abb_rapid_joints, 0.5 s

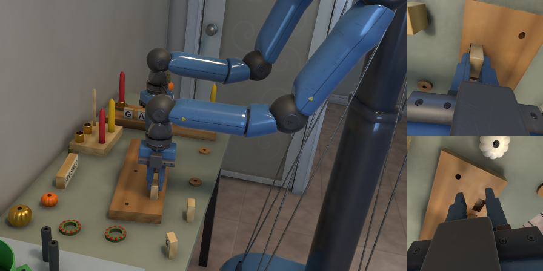R joints -5 14 85 0 -99 70, 519 -178 101, 0 0 -100, -91 -42 0, 33. L joints -12 19 73 0 -92 91, 542 117 74, 0 0 -100, 98 -19 0, 19. Torso joints 792. Base. Camera 685 1208 803, -21 -86 -46, -98 18 11
T_ROB_R: MoveAbsJ [-5.0,13.5,85.5,0.0,-99.1,70.1], vmax, fine, tool0;
T_ROB_R: g_MoveTo 32.5;
T_ROB_L: MoveAbsJ [-12.1,18.9,72.9,-0.1,-91.7,91.1], vmax, fine, tool0;
T_ROB_L: g_MoveTo 18.5;
Set_torso [791.7];
Set_base [0.0,0.0,0.0];

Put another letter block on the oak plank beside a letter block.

T_ROB_L: MoveAbsJ [-12.1,19.1,70.7,-0.1,-89.7,91.1], vmax, fine, tool0;
T_ROB_L: g_MoveTo 32.5;
